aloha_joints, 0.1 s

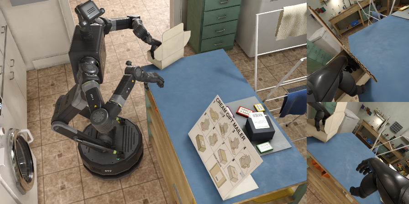R joints 66 73 -48 137 75 -69 35, 377 -207 164, 7 8 -99, 87 48 10, 53, tips 15 13 125, 21 81 125, 4 81 125, -12 81 121, -28 84 109. L joints 65 43 -59 133 44 -106 95, 416 142 103, 3 -20 -98, -93 -36 4, 54, tips 15 -13 124, 21 -81 126, 4 -82 125, -13 -81 121, -27 -84 109. Torso joints 279. Base. Camera 402 -1499 1412, -2 68 -73, 100 -2 -4
[1.133, 0.757, -1.033, 2.320, 0.773, -1.847, 1.665, 0.56, 0.015, -0.013, 0.124, 0.021, -0.081, 0.126, 0.004, -0.082, 0.125, -0.013, -0.081, 0.121, -0.027, -0.084, 0.109, 1.155, 1.278, -0.843, 2.398, 1.305, -1.212, 0.617, 0.56, 0.015, 0.013, 0.125, 0.021, 0.081, 0.125, 0.004, 0.081, 0.125, -0.012, 0.081, 0.121, -0.028, 0.084, 0.109, 0.279, 0.000, 0.000, 0.000]

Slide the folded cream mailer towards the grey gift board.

[1.125, 0.753, -1.036, 2.316, 0.763, -1.851, 1.678, 0.55, 0.015, -0.015, 0.124, 0.021, -0.078, 0.126, 0.004, -0.079, 0.125, -0.013, -0.079, 0.121, -0.027, -0.082, 0.109, 1.154, 1.278, -0.843, 2.398, 1.305, -1.212, 0.617, 0.56, 0.015, 0.013, 0.125, 0.021, 0.081, 0.125, 0.004, 0.081, 0.125, -0.013, 0.081, 0.121, -0.028, 0.084, 0.109, 0.279, 0.000, 0.000, 0.000]
